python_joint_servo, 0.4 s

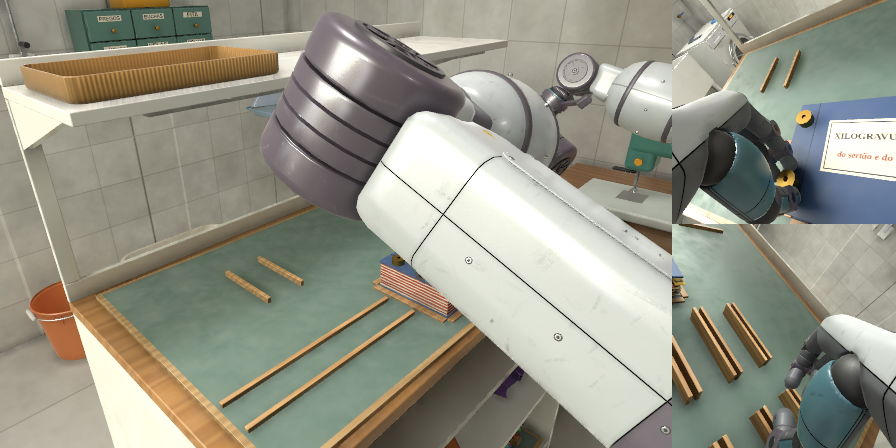R joints 128 51 -78 62 104 -71 -33, 928 -432 126, 0 0 -100, 75 66 0, 14, tips 24 34 133, 26 82 135, 9 54 93. L joints 154 17 -113 104 84 -95 129, 733 -10 86, 0 1 -100, -67 -74 -1, 15, tips 23 -40 153, 34 -76 154, 9 -75 154. Torso joints 283. Base. Camera 236 527 519, 76 -49 -43, -55 -83 -2
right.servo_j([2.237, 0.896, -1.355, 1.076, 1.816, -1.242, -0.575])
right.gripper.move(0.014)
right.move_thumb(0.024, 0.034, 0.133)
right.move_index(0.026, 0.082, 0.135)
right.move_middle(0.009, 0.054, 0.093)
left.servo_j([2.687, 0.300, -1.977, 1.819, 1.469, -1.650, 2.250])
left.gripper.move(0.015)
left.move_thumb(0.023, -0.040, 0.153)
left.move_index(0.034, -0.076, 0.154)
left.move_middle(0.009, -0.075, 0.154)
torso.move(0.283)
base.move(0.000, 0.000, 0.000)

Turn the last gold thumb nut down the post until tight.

right.servo_j([2.236, 0.896, -1.356, 1.075, 1.816, -1.241, -0.576])
right.move_thumb(0.025, 0.034, 0.133)
left.servo_j([2.624, 0.536, -1.897, 1.990, 1.199, -1.259, 1.537])
left.gripper.move(0.000)
left.move_thumb(0.023, -0.054, 0.149)
left.move_index(0.033, -0.067, 0.152)
left.move_middle(0.008, -0.069, 0.151)
